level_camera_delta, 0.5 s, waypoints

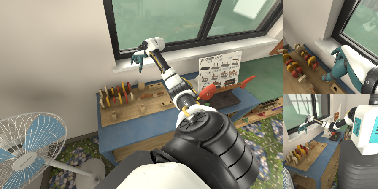R -42 469 660, -26 95 -16, -61 -4 79, 58, tips 15 -4 124, 15 96 125, 6 44 74, -10 40 66, -21 39 59. Base. Head -43 49. Camera 740, 0 76 65, 100 0 0

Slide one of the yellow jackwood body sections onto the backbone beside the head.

R418520472517533500497t500502500i500499501m500500501r499500500l500501500 B500500500
